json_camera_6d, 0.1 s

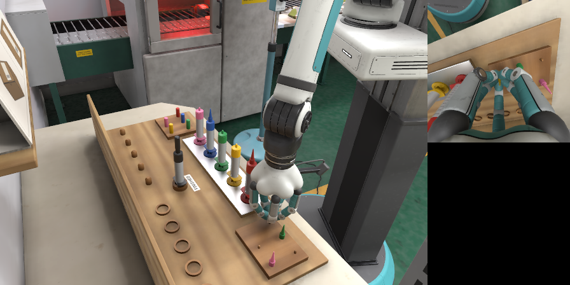R 128 160 715, -1 83 56, -71 39 -59, 2, tips 0 -9 146, 9 -3 145, 5 7 145, -5 7 145, -6 -2 145. Base. Camera 588, 1 -83 -56
{"arm": {"position": [0.128, 0.160, 0.715], "rotation": [0.708, 0.404, -0.579, -0.706, 0.389, -0.592], "gripper": 0.002, "thumb": [0.000, -0.009, 0.146], "index": [0.009, -0.003, 0.145], "middle": [0.005, 0.007, 0.145], "ring": [-0.005, 0.007, 0.145], "little": [-0.006, -0.002, 0.145]}, "base": [0.000, 0.000, 0.000]}

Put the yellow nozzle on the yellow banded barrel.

{"arm": {"position": [0.128, 0.130, 0.695], "rotation": [0.708, 0.404, -0.579, -0.706, 0.389, -0.592], "gripper": 0.000, "thumb": [0.000, 0.001, 0.139], "index": [-0.005, 0.001, 0.136], "middle": [-0.004, -0.005, 0.135], "ring": [0.004, -0.005, 0.136], "little": [0.007, 0.003, 0.135]}, "base": [0.000, 0.000, 0.000]}
